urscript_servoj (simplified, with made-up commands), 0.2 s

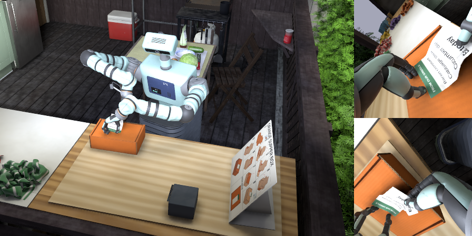R joints 123 55 -86 122 -123 85 56, 502 -36 119, 88 28 -38, -36 -12 -93, 0, tips 12 33 104, 18 40 105, 3 42 105. L joints 98 38 -56 75 113 -82 18, 607 -8 100, 1 0 -100, -47 88 0, 29, tips 15 -17 104, 18 -57 104, 3 -61 104. Torso joints 164. Base. Camera 1849 991 1263, -74 -37 -56, -48 88 4
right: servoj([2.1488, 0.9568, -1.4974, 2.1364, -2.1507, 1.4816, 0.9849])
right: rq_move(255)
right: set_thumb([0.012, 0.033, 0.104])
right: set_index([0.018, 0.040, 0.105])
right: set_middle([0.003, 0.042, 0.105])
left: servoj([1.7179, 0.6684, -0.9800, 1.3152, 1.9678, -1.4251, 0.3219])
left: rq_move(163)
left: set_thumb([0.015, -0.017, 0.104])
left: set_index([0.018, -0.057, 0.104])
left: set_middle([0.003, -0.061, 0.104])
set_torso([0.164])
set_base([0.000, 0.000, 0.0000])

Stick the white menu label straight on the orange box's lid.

right: servoj([2.1622, 0.9456, -1.4843, 2.0526, -2.0426, 1.5063, 0.8765])
right: set_thumb([0.014, 0.043, 0.101])
right: set_index([0.017, 0.036, 0.103])
right: set_middle([0.004, 0.038, 0.103])
left: servoj([1.7061, 0.6611, -0.9815, 1.3083, 1.9561, -1.4121, 0.3101])
left: rq_move(186)
left: set_thumb([0.013, -0.021, 0.103])
left: set_index([0.018, -0.060, 0.105])
left: set_middle([0.003, -0.062, 0.105])
set_base([0.000, 0.000, -0.0002])
